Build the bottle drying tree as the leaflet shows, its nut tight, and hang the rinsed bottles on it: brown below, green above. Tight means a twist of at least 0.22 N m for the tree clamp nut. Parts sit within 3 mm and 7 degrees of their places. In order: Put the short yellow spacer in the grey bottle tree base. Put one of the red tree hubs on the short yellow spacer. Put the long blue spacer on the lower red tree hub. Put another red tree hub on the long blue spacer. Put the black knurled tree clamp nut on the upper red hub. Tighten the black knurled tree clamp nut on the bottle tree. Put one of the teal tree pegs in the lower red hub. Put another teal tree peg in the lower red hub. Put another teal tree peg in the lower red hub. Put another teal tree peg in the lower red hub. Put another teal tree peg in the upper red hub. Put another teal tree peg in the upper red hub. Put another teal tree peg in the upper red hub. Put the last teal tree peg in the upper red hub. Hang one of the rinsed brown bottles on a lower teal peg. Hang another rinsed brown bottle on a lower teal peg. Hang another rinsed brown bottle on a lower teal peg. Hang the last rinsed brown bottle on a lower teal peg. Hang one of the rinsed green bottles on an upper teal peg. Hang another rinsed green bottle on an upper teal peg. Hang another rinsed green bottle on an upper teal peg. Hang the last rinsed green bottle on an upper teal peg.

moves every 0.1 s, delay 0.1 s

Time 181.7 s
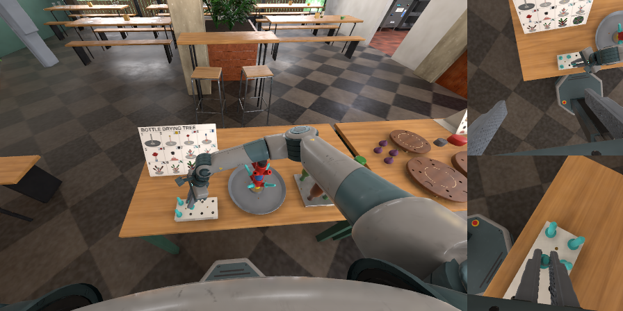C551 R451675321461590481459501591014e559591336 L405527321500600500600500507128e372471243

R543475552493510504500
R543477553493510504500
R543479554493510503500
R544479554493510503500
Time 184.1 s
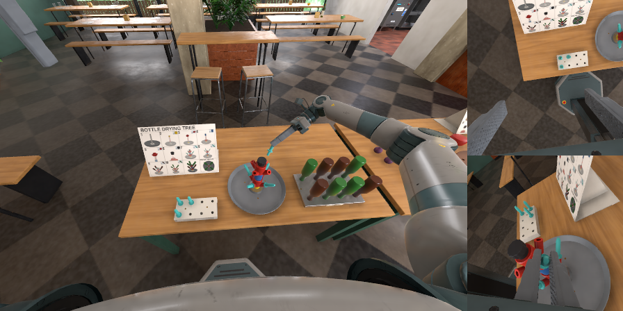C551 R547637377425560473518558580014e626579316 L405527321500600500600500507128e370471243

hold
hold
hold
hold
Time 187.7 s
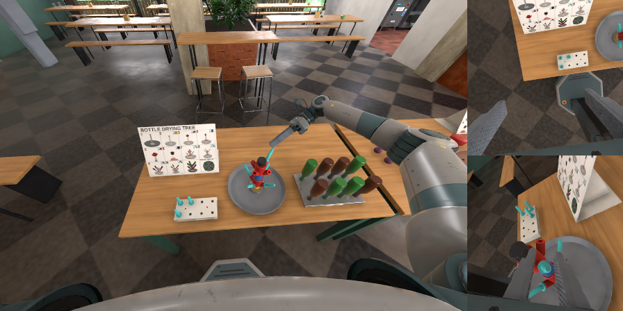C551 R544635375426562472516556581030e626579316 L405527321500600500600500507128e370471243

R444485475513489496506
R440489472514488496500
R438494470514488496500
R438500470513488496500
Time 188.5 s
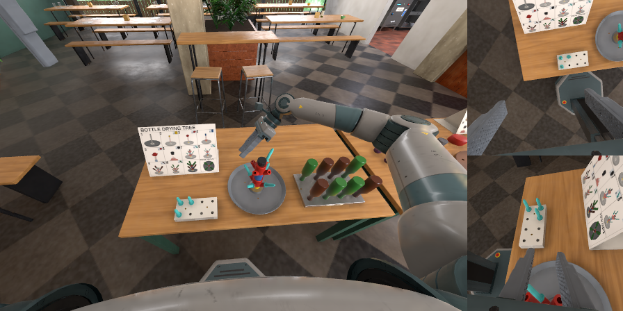C551 R507634359440576474497530595036e617574324 L405527321500600500600500506128e371471243

R443529472511488496500
R444532473511488496500
R446534473510488496500
R446536473510488497500
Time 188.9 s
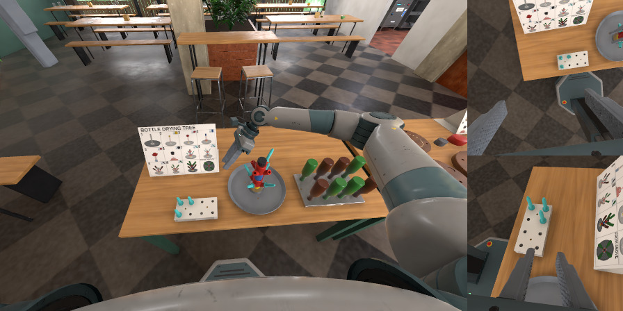C551 R489643351448582476485519597036e603576331 L405527321500600500600500507128e371471243

R448538473510488496500
R448539474510488496500
R449540475509488496500
R451541476509488496500
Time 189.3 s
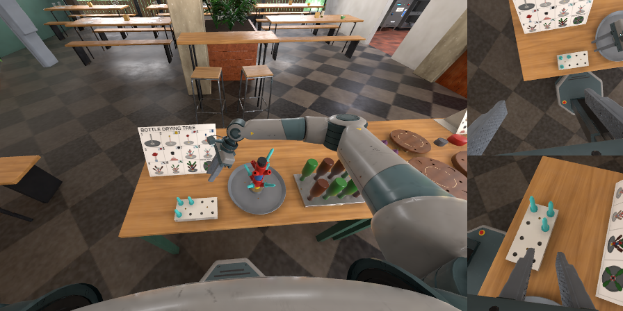C551 R472656343455586478472510596036e586581336 L405527321500600500600500507128e371471243

R453541477509489497500
R458537479508490497500e445515499
R464532481507492497500e451512498
R473523486505494498500
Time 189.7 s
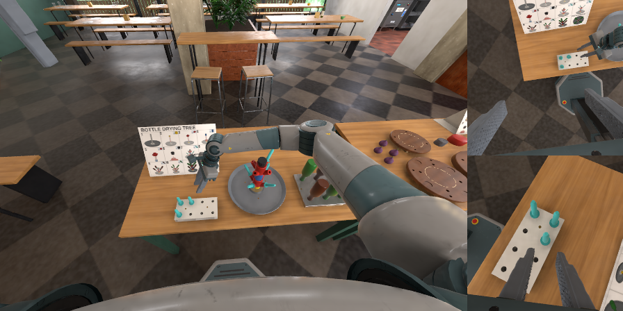C551 R457669336461590480461503592036e567587337 L405527321500600500600500507128e371471243

R483516490504496499500
R491509495
hold
hold
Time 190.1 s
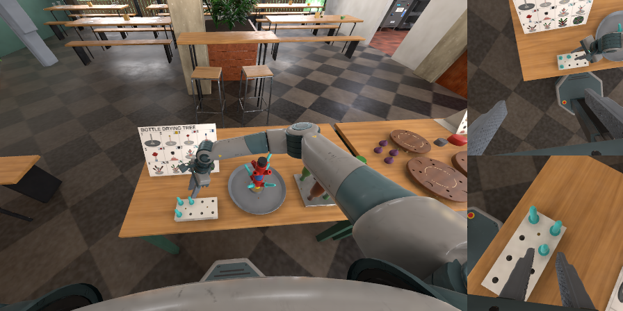C551 R451674333463591482456500590036e557589337 L405527321500600500600500506128e372471243

hold
hold
R499502498
R497507497
R494517495
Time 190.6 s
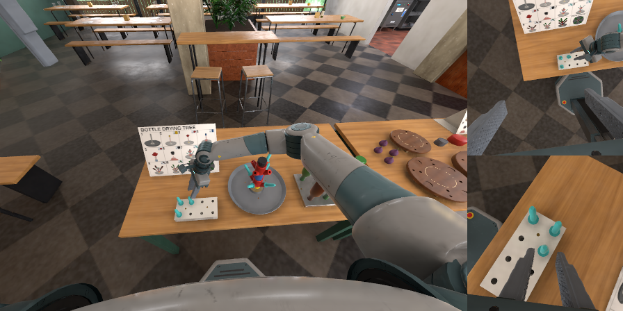C551 R450675333463591482456500590036e557590336 L405527321500600500600500507128e371471243

R491525494
R490529493
R490529493
R492522494
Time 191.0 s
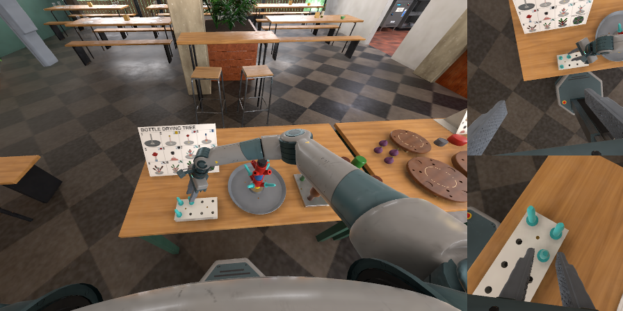C551 R447683331463591482456500590036e553594334 L405527321500600500600500507128e371471243

R494515495
R497508498
hold
hold
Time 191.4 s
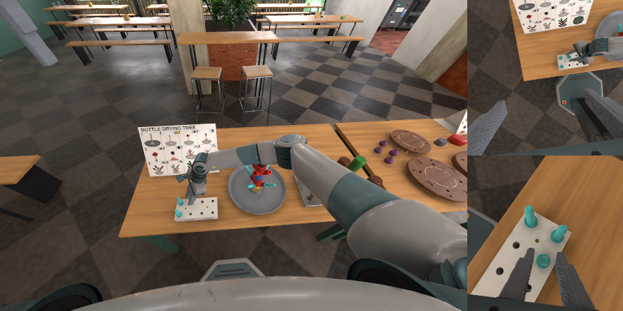C551 R445688330463591482456500590036e550598332 L405527321500600500600500507128e371471243

hold
R501499499500500500464
hold
hold
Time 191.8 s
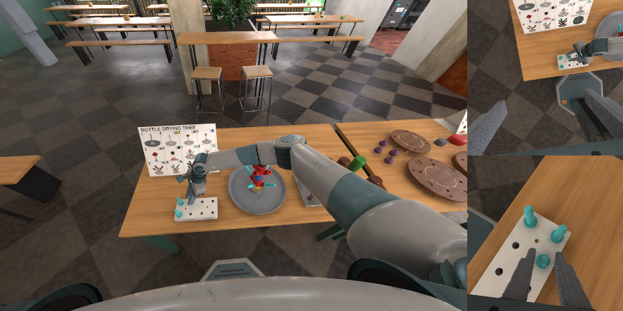C551 R445688330463591482456500590016e549598332 L405527321500600500600500506128e371471243

hold
R501499499
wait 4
R502499499
hold
hold
R502493499
R502484499
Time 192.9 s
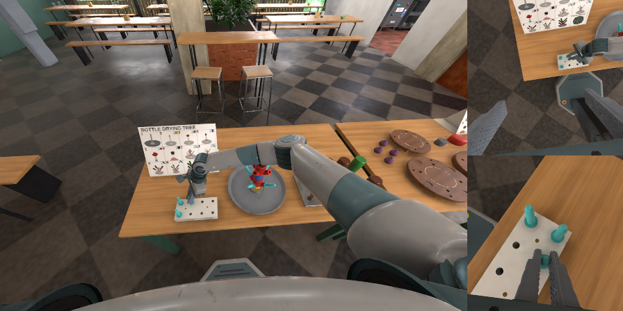C551 R445688330463591482456500590014e550598332 L405527321500600500600500507128e371471243

R501469500
R501457500
R501447500
R502443499
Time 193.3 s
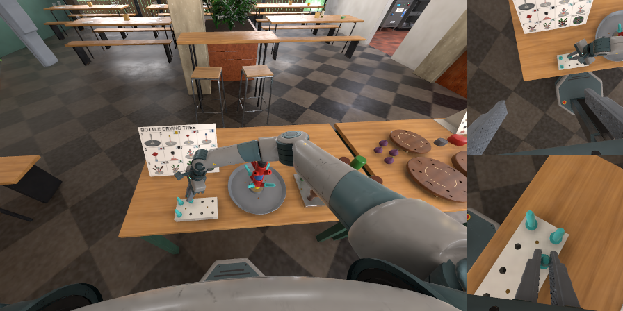C551 R445681330463591482456500590014e551594334 L405527321500600500600500507128e371471243

R505447501499501499500
R511455504499502497500
R524462513497506494500
R538467522496511490500e518467510
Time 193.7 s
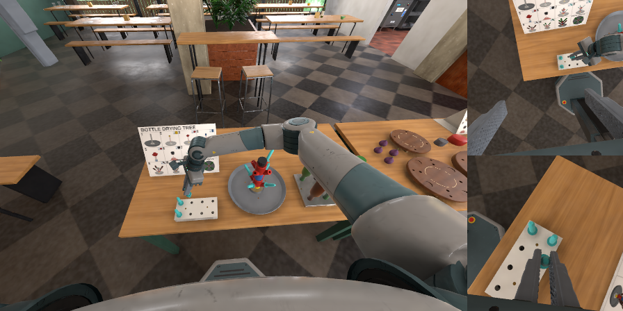C551 R446664331464592483457500590014e554584338 L405527321500600500600500506128e371471243

R551471531495515486500
R559474535495518484500
R563477537494519482500
R564479538494519482500
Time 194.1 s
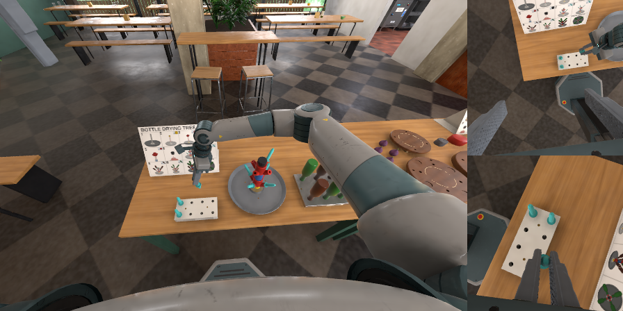C551 R460655339473595483471509595014e561574341 L405527321500600500600500507128e371471243

R564481538494519482500
R565481538494519482500
R565482538494519481500
R565483538494520481500
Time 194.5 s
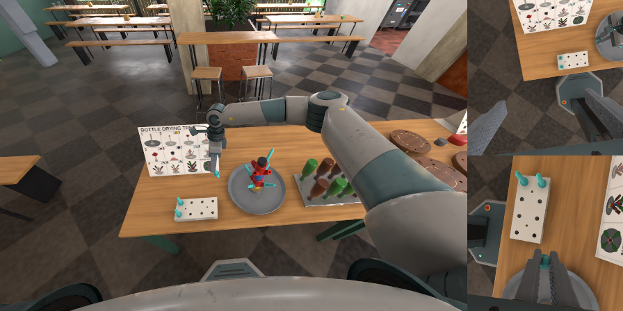C551 R480649352488597480495519598014e568565342 L405527321500600500600500507128e371471243

R564483538495519481500
R564484537495519482500
R558485533495517484500
R550487528496515486500
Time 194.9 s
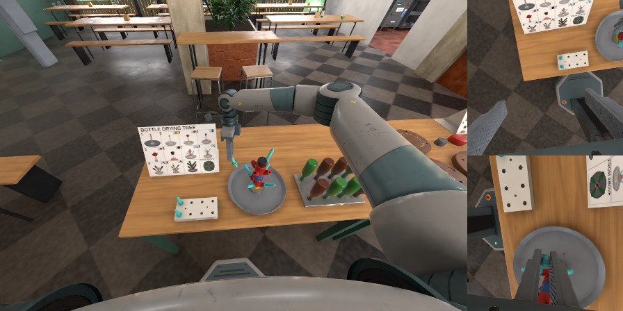C551 R500644364503597474521524595014e572560342 L405527321500600500600500507128e371471243

R538490520497511489500
R526492514498508492500
R515495507
hold
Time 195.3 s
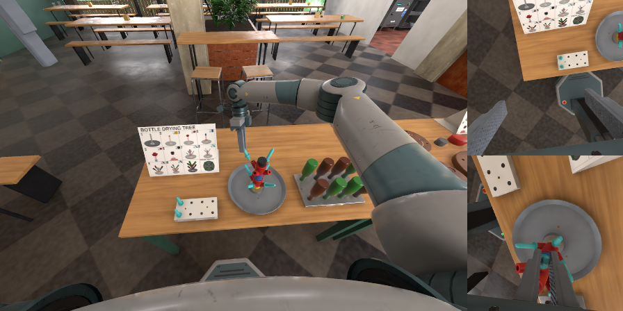C551 R514640372511594469537525589014e573557342 L405527320500600500600500507128e371471243

hold
hold
R503503497
R504507494
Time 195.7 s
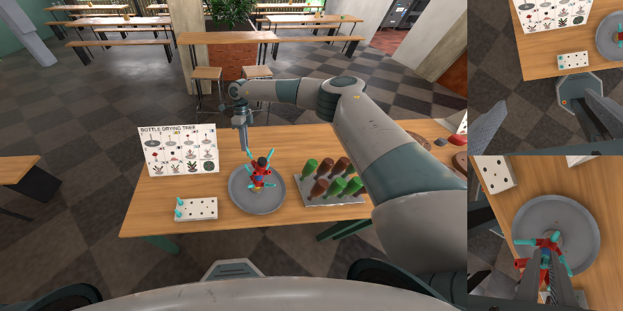C551 R515640373512594468539525589014e572557342 L405527320500600500600500507128e371471243

R505510493
R506511492
R508512492
R510513491
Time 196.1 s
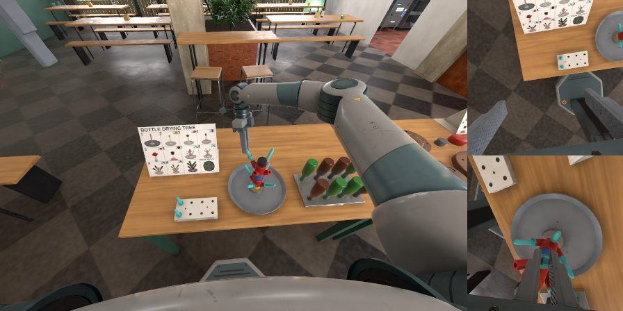C551 R517643371512594468539525589014e574558342 L405527320500600500600500507128e371471243

R510513491
R509511492
R506507495500500501500
hold
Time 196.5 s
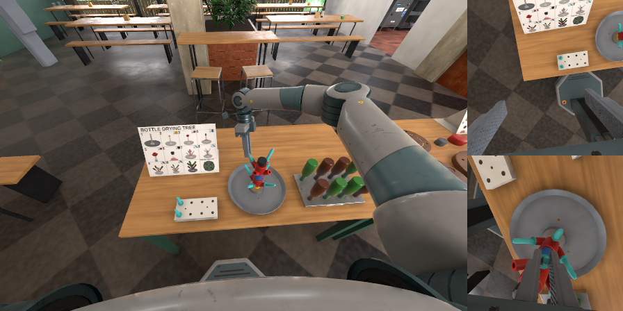C551 R519647369512594469539524589014e577560342 L405527321500600500600500506128e371471243

R502501498
hold
hold
hold
R502500498500501500516
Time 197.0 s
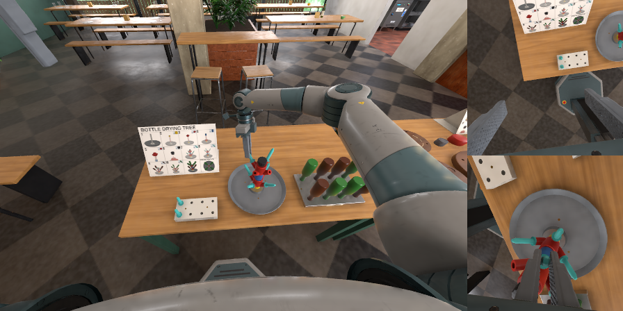C551 R520648369512594469539525589014e578561342 L405527321500600500600500507128e371471243

R502500499
R502499499
R501498499500500500500
R499495501
R495491504
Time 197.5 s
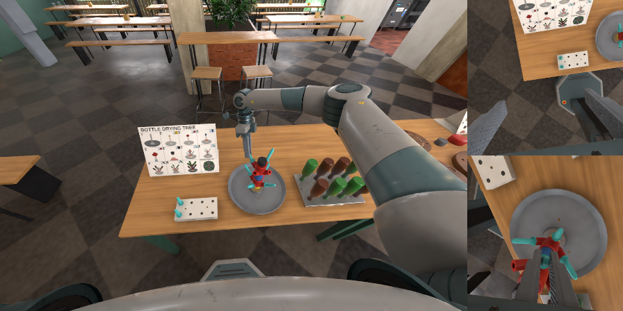C551 R520647369512594468540525588014e578561341 L405527321500600500600500506128e371471243

R489483509e482491503
R485478512e478487503
R482478510501499501500
R480483504501498502500
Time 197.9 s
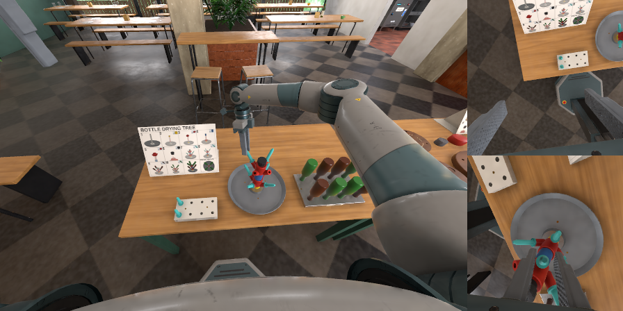C551 R516643372512594468539525588030e574558342 L405527320500600500600500506128e371471243

R473493494502495505500
R464503483503491508500
R456513472504488511500
R450519465504486513500
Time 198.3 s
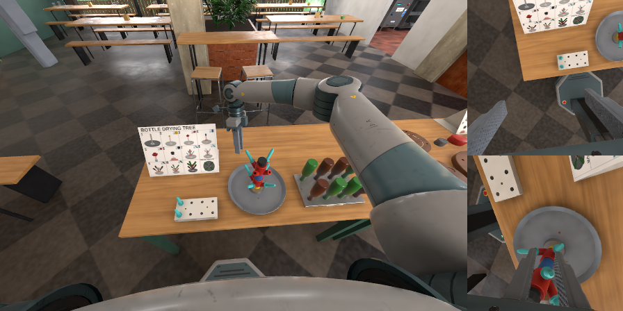C551 R507641370509595471532525591030e570557343 L405527320500600500600500507128e371471243

R447522461504485514500
R446523459505485514500
R447524458505485514500
R448525458505485515500
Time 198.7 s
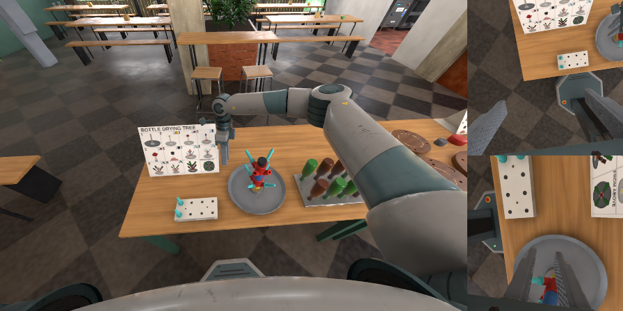C551 R489648359499597477513523596030e567562343 L405527321500600500600500506128e371471243

R448526457504484515500
R448526457504484515500
R449526457504485514500
R449526457505485514506
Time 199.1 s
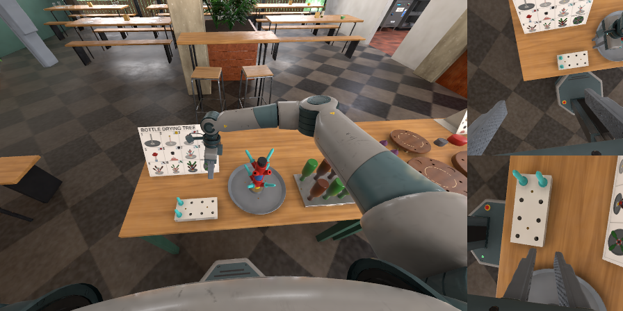C551 R472657346488597481493519598030e563570342 L405527321500600500600500506128e371471243

R449526456505485515500
R449526456505485515500
R450525456505485515500e474530490
R451524457504485514500e473528489
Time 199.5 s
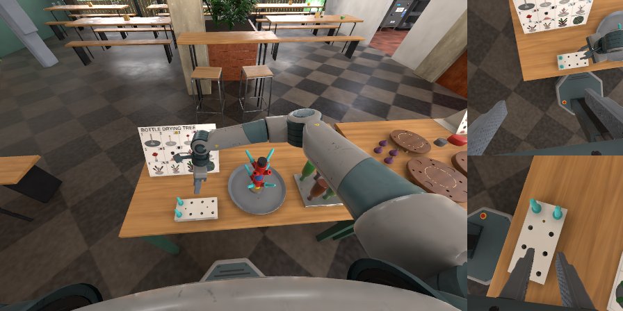C551 R456666332476596483474511596036e556579340 L405527321500600500600500507128e371471243

R456522461504487513500
R463519467503489511500
R473513475503492508500
R482509483502494506500
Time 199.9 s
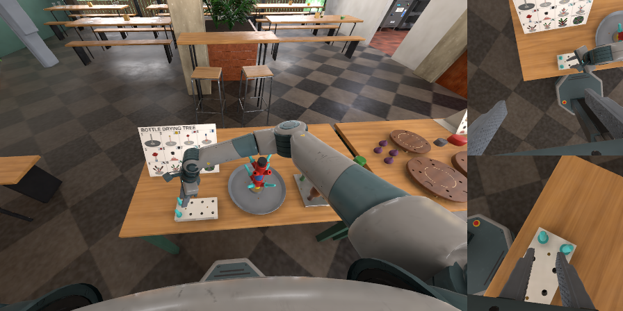C551 R442673320466592482460503592036e548587337 L405527321500600500600500506128e371471243

R490504490
hold
hold
hold
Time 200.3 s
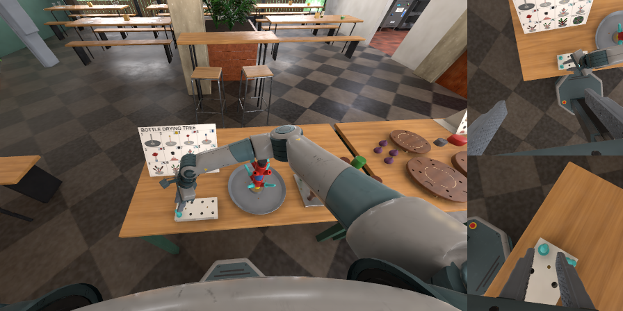C551 R438675317463591482456500590036e545591335 L405527321500600500600500506128e371471243

R499503498
R498508497
R494517495
R491525494
R489529493
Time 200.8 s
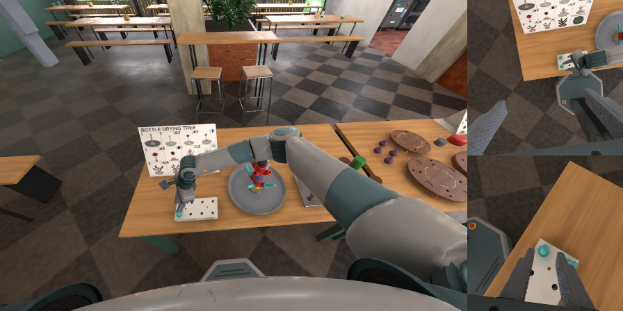C551 R437677317463591482456500590036e544592334 L405527321500600500600500507128e371471243

R489529492
R491523494
R494516495
R497508497
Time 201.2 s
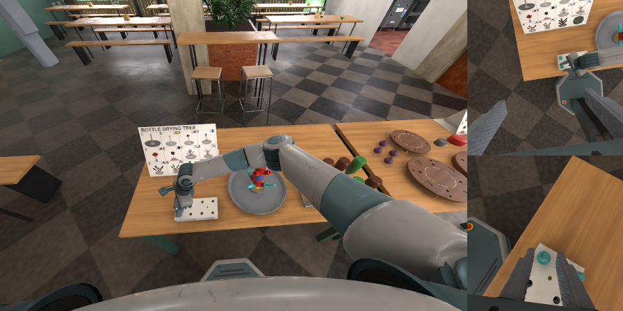C551 R433687315464591482456500590036e539598330 L405527321500600500600500507128e372471243

hold
hold
hold
R501499500500500501464
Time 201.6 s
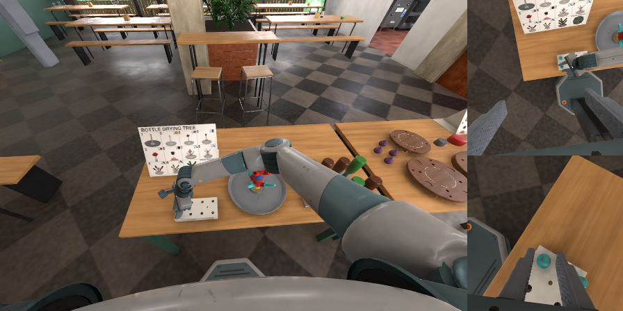C551 R432689314463591482456500590036e538600329 L405527321500600500600500506128e371471243

hold
hold
R501499499500500500500
hold
hold
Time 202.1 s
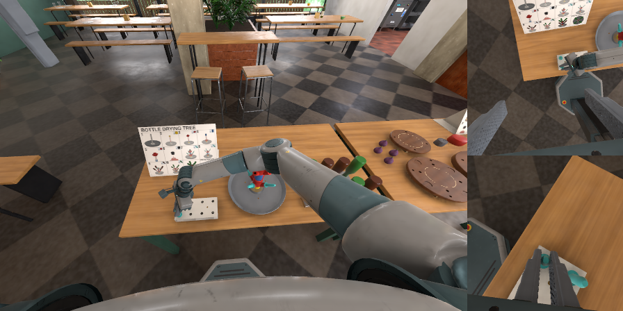C551 R432689314463591482456500590014e538600329 L405527321500600500600500507128e371471243

R501493499
R501486499
R502477499
R504471499
R514468501502498501500
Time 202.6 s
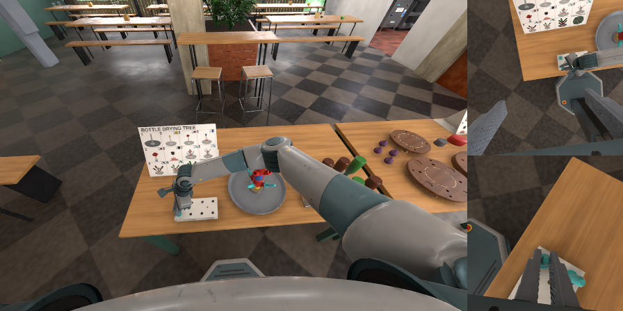C551 R432686314463591482456500590014e539598330 L405527321500600500600500507128e372471243

R526467504504495502500
R542467506506492503500
R554468509507491504500e555473517
R562469509508489504500e563471515
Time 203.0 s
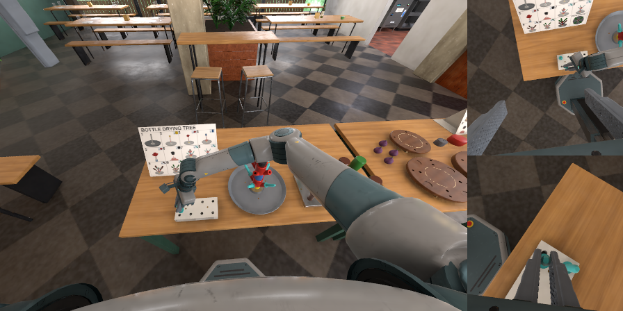C551 R439676316462591484453496588014e546592335 L405527321500600500600500506128e372471243

R566470510509489504500e567471511
R567471510509488504500e570471507
R568472510509488504500e572472502
R568473510509488505500e573471497
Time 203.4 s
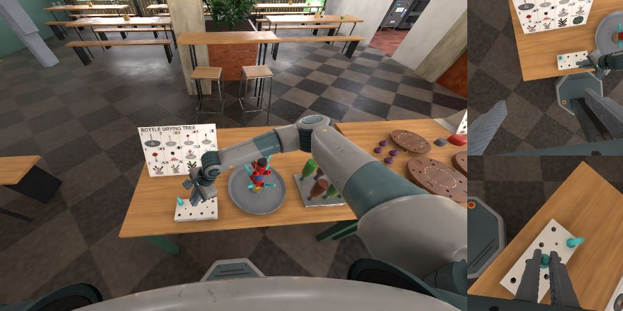C551 R458666319459591489443484581014e567583339 L405527321500600500600500506128e371471243

R568474510510488505500
R568475510510488505500
R568475510510488504500
R568475510509488504500e574470476
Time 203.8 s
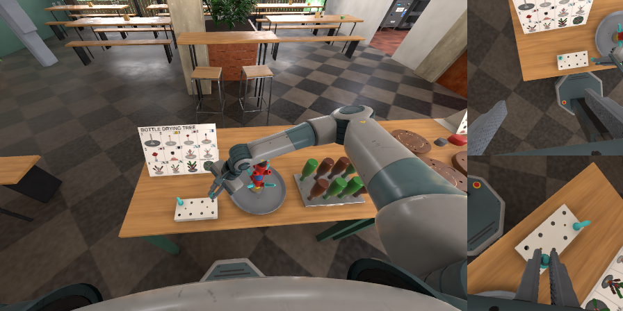C551 R480658323455589493435472570014e591574337 L405527321500600500600500507128e371471243

R568475510509488504500e573468471
R568475511510488505500e572467465
R568476511510488505500e571469459
R568477511510488505500e568470454
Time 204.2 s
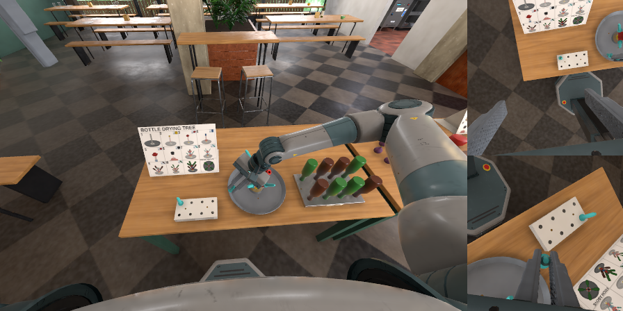C551 R501650327451587497428462558014e615564328 L405527321500600500600500507128e371471243

R568477511510488505500
R568478512510488505500
R568479514510488505500
R566481516511488505500
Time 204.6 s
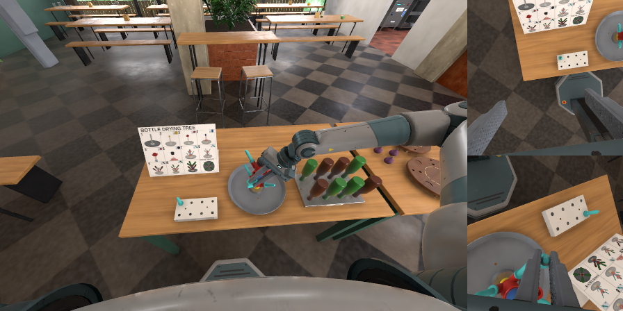C551 R523643330447585500424452543014e636556312 L405527321500600500600500506128e370471243

R563484516511488505500
R554490517510488505500
R544497518508490504500
R527504515506493502500e508501487
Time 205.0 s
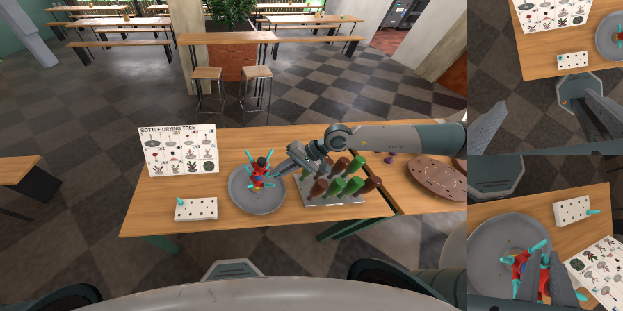C551 R543638336442581502422443527014e651554293 L405527321500600500600500507128e370471243

R512507512504496501500e500503499
R503506507e497500505
Re497500505
hold
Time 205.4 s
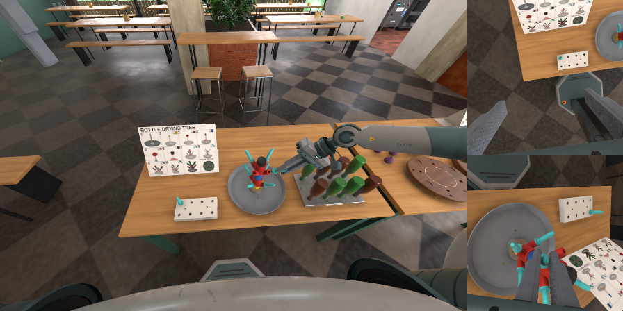C551 R550639340440580502422440519014e653554289 L405527321500600500600500507128e370471243

R500500499
hold
hold
hold
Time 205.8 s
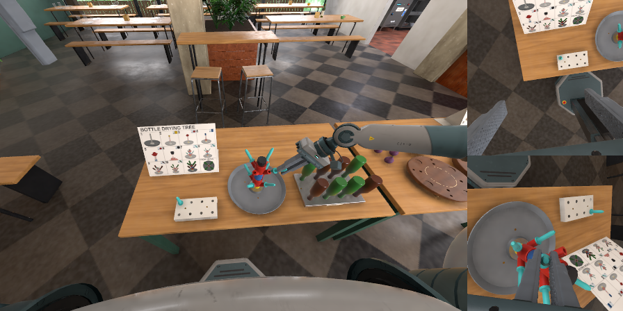C551 R550639341440580503422440519014e653554290 L405526321500600500600500507128e371471243

R499499499
R498499499
hold
hold
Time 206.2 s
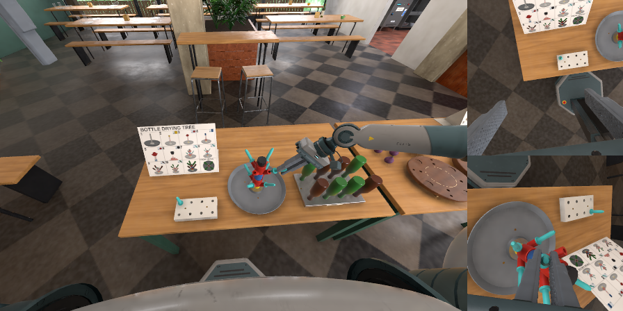C551 R550639341440580503422441519014e653554290 L405526321500600500600500507128e371471243

hold
R499503500
R498507501
R496510503500499500500
R494510504
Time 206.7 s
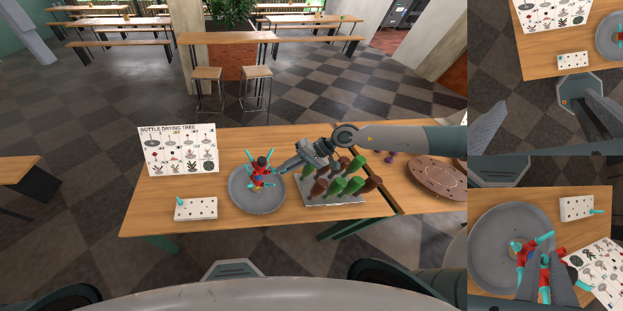C551 R550640341440580503422440519014e652554291 L405526321500600500600500507128e371471243

R492511506
R491512506
R491512506
R493510505
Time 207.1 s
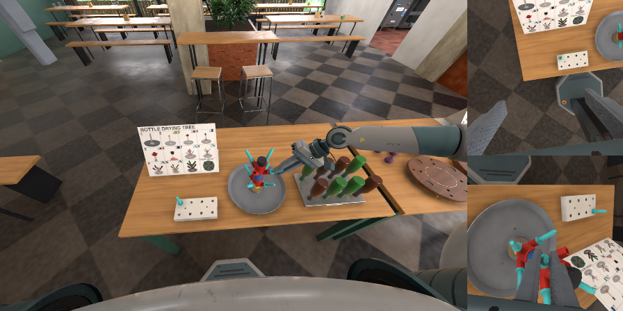C551 R547644343440580502422441518014e650556294 L405526321500600500600500507128e371471243

R495506503
R497503501
hold
hold
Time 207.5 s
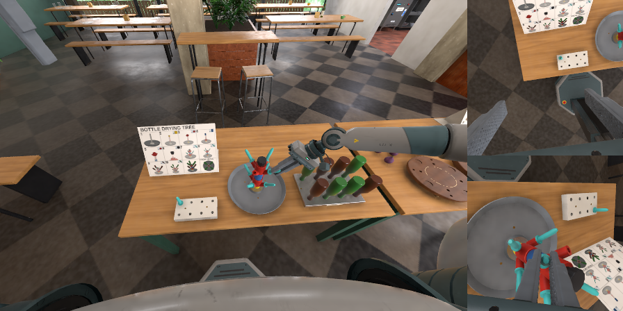C551 R546646344440580502422441518014e648557297 L405526321500600500600500507128e371471243

hold
R499501500500500500516
R499500500
R500499499
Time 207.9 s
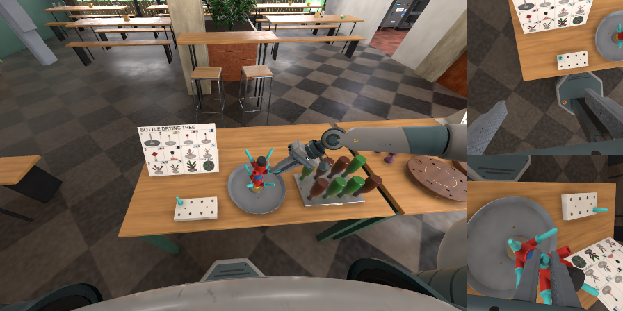C551 R546647345440580502422440518030e648557297 L405526321500600500600500507128e371471244

R501496498
R504493495
R507489492
R512482488
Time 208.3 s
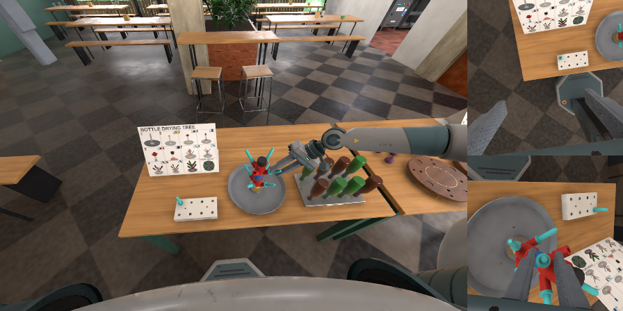C551 R546646344440580502422440518030e649557296 L405526321500600500600500507128e371471243

R514477485
R509478485499501500500
R499484487497503500500
R481495489494505499500
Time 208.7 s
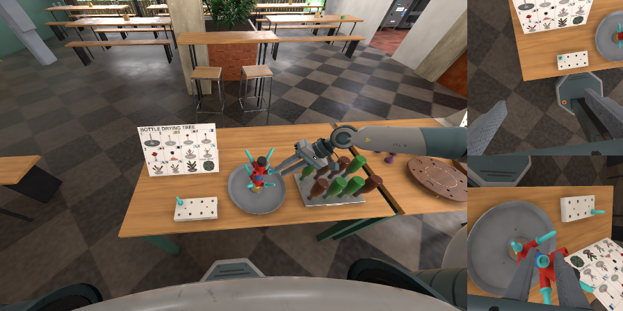C551 R550640340440580503422440518030e653555290 L405526321500600500600500507128e371471243

R463504491491507498500e478497534
R446512492488509497500e464498552
R435517493486511497500e454500561
R429521493486512497500
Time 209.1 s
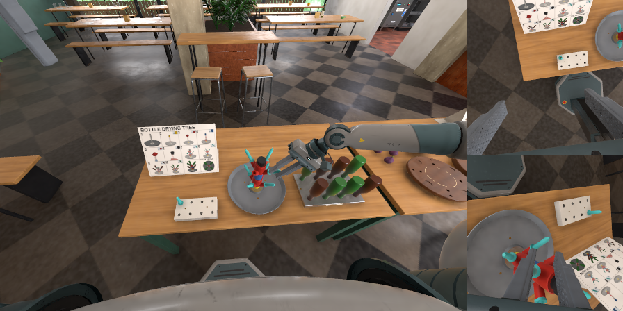C551 R541641338441581500422444529030e648554298 L405527321500600500600500506128e370471244

R428522493486513496500
R428523494486513496500
R429523494486513497500e431516553
R428524495486512497500
